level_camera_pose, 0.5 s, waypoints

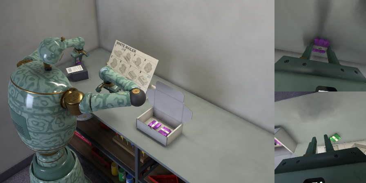R -144 1103 1429, 17 97 19, -76 0 65, 26. L -496 1214 2046, -23 95 21, -69 -1 -72, 45. Base. Camera 2053, 0 60 80, 100 1 0
R464776607517597519424500565026 L376804762477595521431499428045 B500500500

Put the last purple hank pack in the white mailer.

L378790758478595522427499432041
